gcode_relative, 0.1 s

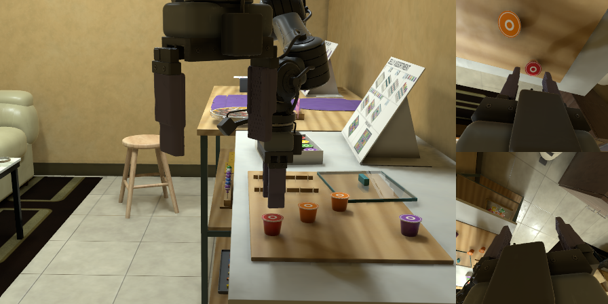R 578 -214 279, 0 0 -100, 0 -100 0, 94. L 303 106 79, 0 0 -100, 85 -53 0, 49. Base. Camera 1000 -517 389, -78 58 -24, 60 80 1

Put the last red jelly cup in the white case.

T2 G91 G1 X0.2 Y0.1 Z-2.1
